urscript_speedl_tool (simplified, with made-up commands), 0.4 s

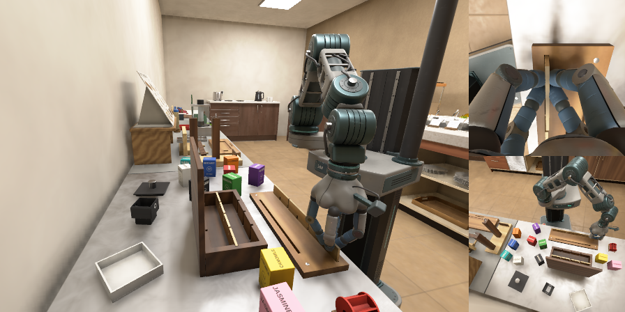R 229 326 440, 0 100 0, -85 0 52, 7, tips 0 -12 157, 14 0 158, 0 14 157, -12 0 157. Camera 376, 1 28 96, 100 -2 0

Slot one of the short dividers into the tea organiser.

speedl(in_tool([0.008, 0.018, -0.092, 0.00, 0.00, -0.32]), a=5)
rq_move(255)
set_thumb([0.000, 0.000, 0.000])
set_index([0.000, 0.000, 0.000])
set_middle([0.000, 0.000, 0.000])
set_ring([0.000, 0.000, 0.000])
